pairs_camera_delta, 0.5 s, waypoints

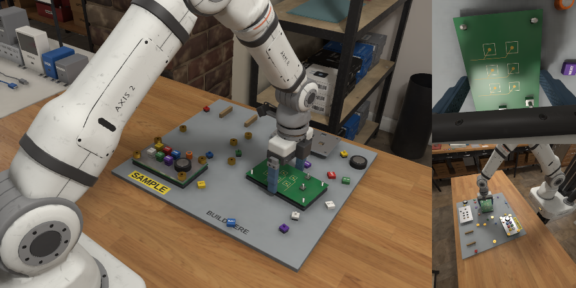R 167 77 984, 0 83 56, 69 -41 60, 99. Base. Camera 1508, 0 -82 -57

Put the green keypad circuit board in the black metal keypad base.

position x=+0 y=+3 z=+1 grip=+10 | base forward=+0 left=+0 turn_left=+0.0
